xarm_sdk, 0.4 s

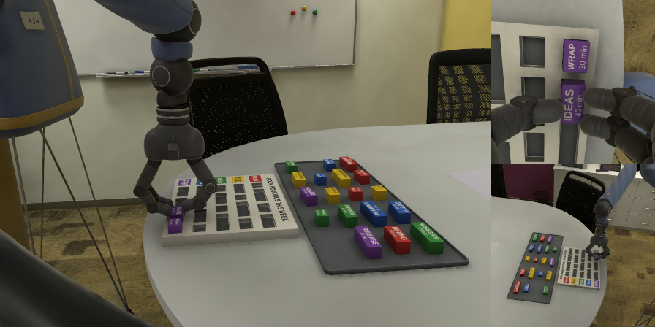R 524 -330 37, -5 0 -100, -99 -11 5, 17, tips 0 -21 159, 15 18 160, -15 18 160. Base. Camera 691 -1073 359, -4 96 -29, 100 3 -3
arm.set_servo_cartesian([523.8, -330.5, 36.9, 177.4, 0.4, -83.5])
arm.set_gripper_position(93)
arm.move_thumb(0.0, -20.8, 158.6)
arm.move_index(15.2, 18.4, 160.3)
arm.move_middle(-15.2, 18.3, 160.2)
base.move(0.0, 0.0, 0.0)

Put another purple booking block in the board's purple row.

arm.set_servo_cartesian([523.7, -329.9, 36.1, 177.8, 0.2, -83.5])
arm.set_gripper_position(85)
